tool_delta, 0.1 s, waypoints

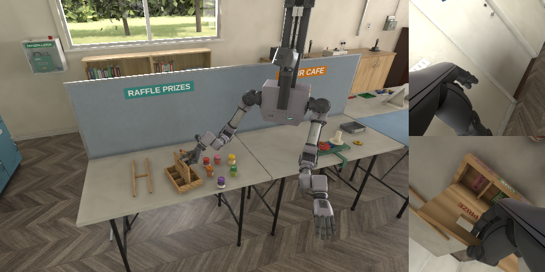R -160 879 1197, -87 5 -49, 4 100 3, 16, tips 15 31 125, 22 62 125, 5 62 125, -12 43 56, -28 40 51. L 501 920 700, -2 90 -44, 30 42 85, 96, tips 15 12 123, 26 -105 124, 5 -106 125, -16 -106 122, -40 -102 103. Base. Camera 1789, -1 50 86, 100 2 0

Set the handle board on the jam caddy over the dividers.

R500500500499500500505t500497500i500502500m500502500r500500500l500500500 L500500500498501501500 B500500500
